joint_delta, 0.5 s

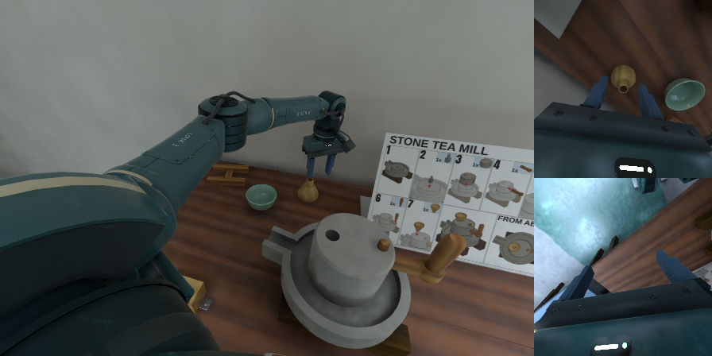R joints -7 109 26 121 -64 95 -142, 328 -351 310, 0 0 -100, 0 100 0, 110. L joints 88 32 -96 46 -86 83 -106, 618 321 121, 0 -1 -100, -86 51 -1, 52. Torso joints 400. Base. Head 42 38. Camera 93 58 540, 58 53 -62, 68 -74 0

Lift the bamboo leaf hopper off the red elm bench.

L470484502411502474487500 B500500500
